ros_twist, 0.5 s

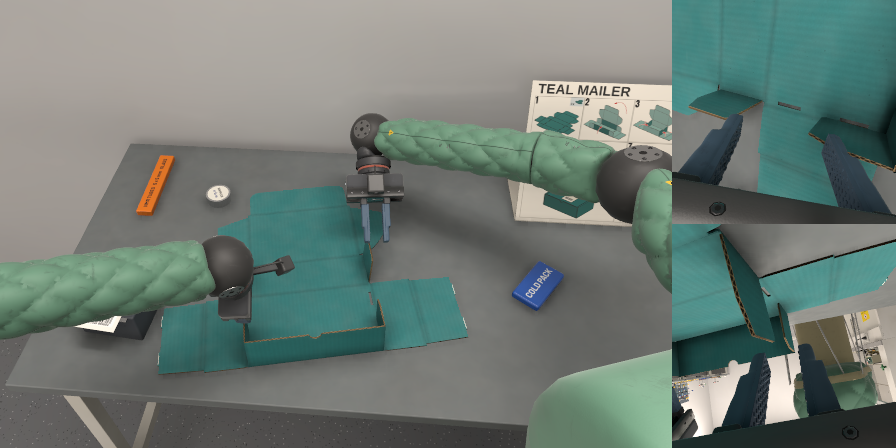R 786 -26 99, -84 15 -51, -18 -98 0, 26. L 697 240 99, 40 -7 -92, -90 16 -40, 69. Base. Camera 69 196 933, 67 -13 -73, -21 -98 -1

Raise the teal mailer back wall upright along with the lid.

right_twist: {linear: {x: 0.028, y: 0.027, z: -0.058}, angular: {x: -0.02, y: 0.01, z: 0.20}}
right_gripper: {position: 0.026}
left_twist: {linear: {x: 0.000, y: 0.000, z: 0.000}, angular: {x: 0.00, y: 0.00, z: 0.00}}
left_gripper: {position: 0.070}
cmd_vel: {linear: {x: 0.000, y: 0.000}, angular: {z: 0.001}}
